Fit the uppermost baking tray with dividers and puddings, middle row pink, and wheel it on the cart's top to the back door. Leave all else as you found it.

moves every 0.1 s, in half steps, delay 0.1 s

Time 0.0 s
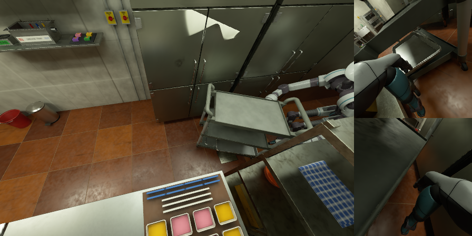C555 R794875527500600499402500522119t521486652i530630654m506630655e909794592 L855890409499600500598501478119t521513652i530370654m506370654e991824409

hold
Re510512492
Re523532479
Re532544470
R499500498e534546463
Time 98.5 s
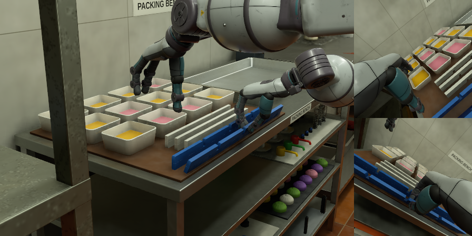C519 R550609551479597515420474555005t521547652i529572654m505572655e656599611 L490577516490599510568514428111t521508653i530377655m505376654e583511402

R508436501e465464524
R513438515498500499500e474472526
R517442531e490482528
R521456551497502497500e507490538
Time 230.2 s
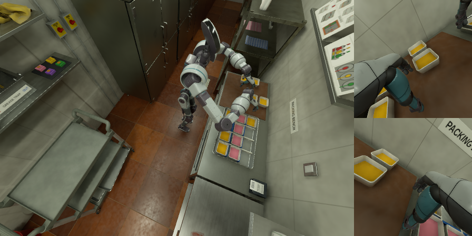C562 R714794444501600500592499462106t521494653i530621655m506621655e613750366 L724795516501600500408501539107t521506653i530379654m506378654e653744634

R564498584e570500576 L534498601
R566498585e567500581 L535498599
R566504585e564500584 L535504599
R567504584e559496585 L537502601500498500500
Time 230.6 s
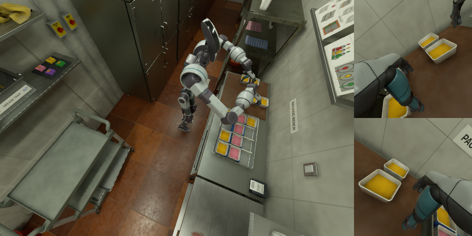C562 R728794462500600500592500462106t521494653i530621655m506621655e629750384 L731795538501600500408501539107t521506653i530379654m506378654e644730646

R565508582e553496588 L535508599
R565512582e549496590 L533514598
R552514567 L527516581
R525508534 L514510541
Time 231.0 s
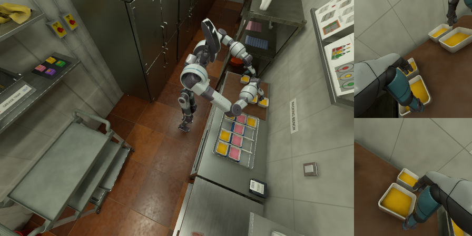C562 R742796481500600500592500462106t521494653i530621655m506621655e641749404 L739797559501600500407501538107t521506653i530379654m506378654e637718652

hold
hold
hold
hold
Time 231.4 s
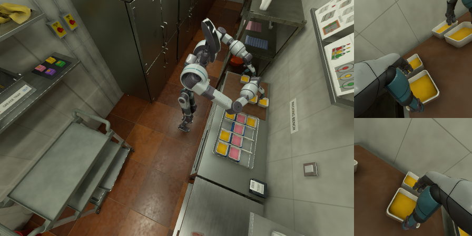C562 R746797485501600500592499462106t521494653i530621655m506621655e643749409 L741798565501600499407501538107t521506653i530379654m506378654e635716653

L500502503
hold
hold
R500514503500498500500t500498500i500502500m500502500 L500514500t500502500i500498500m500498500
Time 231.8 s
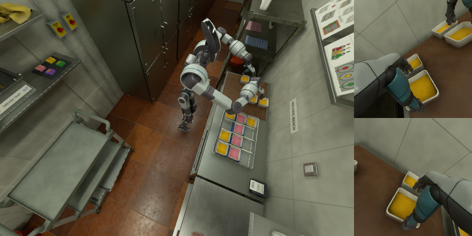C562 R746797485501600500592499462106t521494653i530621655m506621655e643749408 L741798565501600499407501538107t521506653i530379654m506378654e635716653

R500526507500496500500 L500528503
R500532507m500502500 L499534504
R502528504 L502530504
R500524500 L500526503
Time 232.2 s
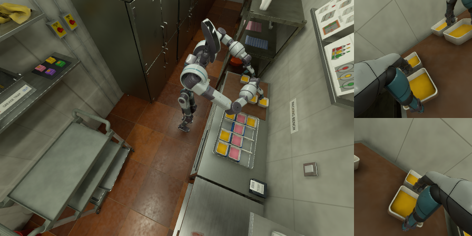C562 R745801486501600500593499464110t521492653i530623655m506623655e642752409 L741803565501600499407501538111t521508653i530377654m506376654e636717653

R498522499 L500520500
R498512499 L498510499
L498504499
hold
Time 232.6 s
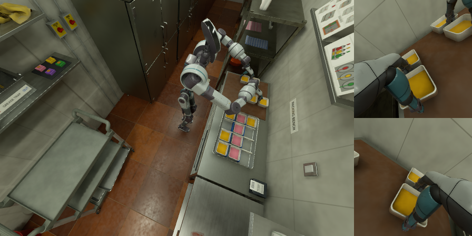C562 R746806486501600500593499464111t521492653i530623655m506623655e641754410 L741807565501600499407501538111t521508653i530377654m506376654e636719652

hold
Rt500501500i500499500m500498500 Lt500497500i500503500m500502500
Rt500504500i500496500m500495500 Lt500494500i500506500m500505500
Rt500504500i500496500 Lt500494500m500505500
Rt500504500i500496500m500495500 Lt500494500i500505500m500505500
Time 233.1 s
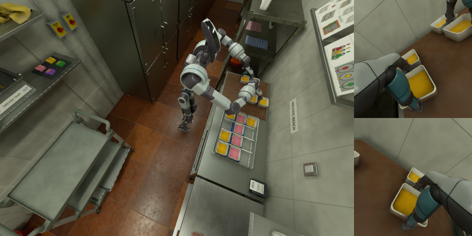C562 R745806486501600500593499464105t522495654i530621655m506620655e641754410 L741807565501600499407501538103t521504653i530381654m506380654e636719652

Rt500504500i500502500m500501500 Lt500500501i500500501m500505500
Rt500505501i500497501m500498500 Lt500492501i500505501m500502500
Rt500518502i500488502m500494500 Lt501478501i500513501m500505500
Rt501530502i499479502m500488500 Lt501465500i500522501m500509500
Rt501534500i499478501m500487500 Lt502463499i500524501m500512500
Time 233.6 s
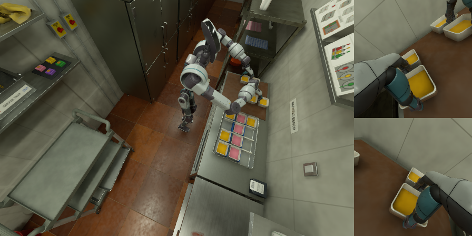C562 R745806486501600500593499464100t522498654i530619655m506619655e641754410 L741807565501600499407501538099t521502653i530382655m506382654e636719652

Lm500513500
R500494500 L500494500t502464499i499524501
R500470500e506480495 L500470500
R500444500 L500442497
R496426492 L496422492500500500500
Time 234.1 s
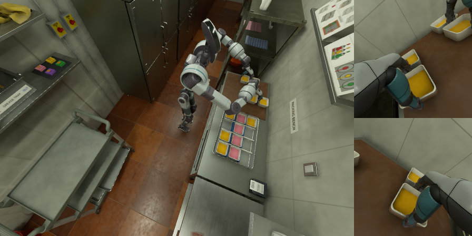C562 R746804486501600500593499464098t522500654i530618655m506618655e642753409 L741806565500600499407501538098t522500653i530383655m506382655e636718653

R489428482 L486424482
R485436464e496474462 L478436466
R482448448e488476450 L474448452
R475470431e474488438 L465470433
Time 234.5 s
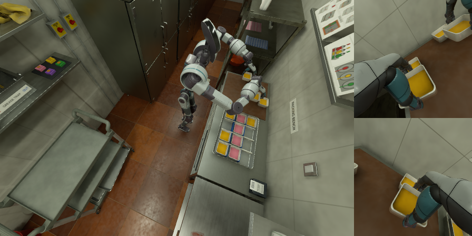C562 R744791484501600500593499464098t522500654i530618655m506618655e642746404 L739792563501600499407501538097t522500653i530383655m506382655e635714654

R470484417e463496429 L459482419
R466496406e454500422 L453494409500502500500
R462500401e448502420 L450498407
R461502400e444502422 L447502404
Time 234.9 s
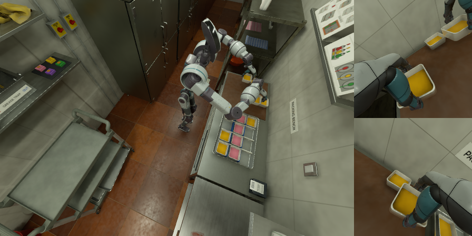C562 R739785468501600500593498464098t522500654i530618655m506618655e635745389 L731786548500600499407501538096t522499653i530383655m506383655e639720651

R461502400e441498425 L448502403
R463498399e439494428 L450502404e542564451
R463500399500502503500e435494433 L447504404e544564445
R462504401e434494438 L447504404t500465499e544566438
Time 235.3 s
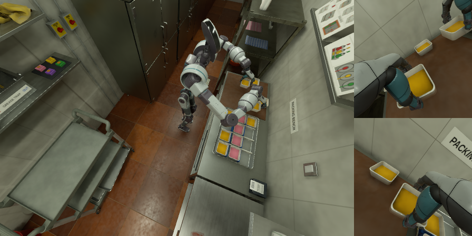C562 R731786446502600500593498464098t522500654i530618655m506618655e621745372 L720786527501600499408501538096t522499653i530383655m506383655e647734642

R462502401t499533500i500479501e432492438 L447504404500502500500e546568429
R462502401e430490440 L448502403e545568424
R463502399e428490443 L448502403e544566415
R462500401e427488447 L450500404e543562410
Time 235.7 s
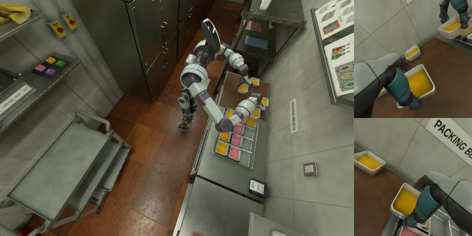C562 R722787421501600500593499463098t521500654i530618655m506618655e607744358 L707788503501600499408501539096t521499653i530383655m506382655e657749627

R462500401500502500500e426486452 L447502404e540558405
R462500401e427484454 L447502404e538554401
R462498401e427482457 L447500404e534550395
R462500401e428482463 L447500404500502500500e529546392
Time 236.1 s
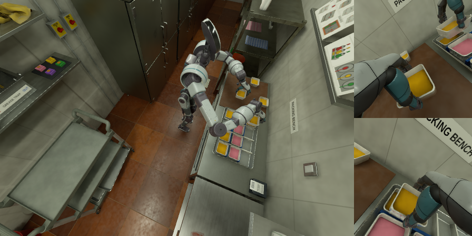C562 R714787399501600500593499462098t521500654i530618655m506618655e591741348 L696788482501600499408501539096t521499653i530383655m506382655e666762607

R462498401e428480466 L448498403e526540389
R463496399t502532500e430478470 L449498406e523536387
R462496401e433478472 L449498406e519532386
R462498401e435480476 L447498404e513528384
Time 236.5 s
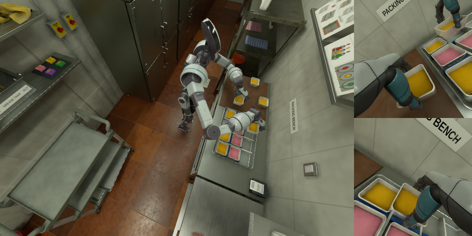C562 R707788377501600500593499462098t521500654i530618655m506618655e575737340 L685788461500600499408501540096t521499653i530383655m506382655e672771583

R462496401e437478480 L447498404501502498500e507522385
R461498400500502500500e441478482 L449498406e503518387
R462496401e444478485 L449498406e499514389
R462498401e447480487 L449498406e495512391
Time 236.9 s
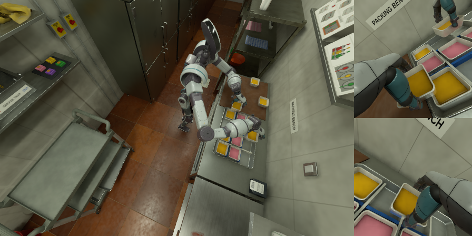C562 R699788355501600500592499462098t521500654i530618655m506618655e561732335 L674788441501600500409501541096t521499653i530383655m506382655e674776557

R462494401e450480490 L447496404498502499500e489508392
R462496401e454482491 L447496404e489500396
R462496401e460482493 L446498406e508468400
R462496401e464484495 L450498407e529434406
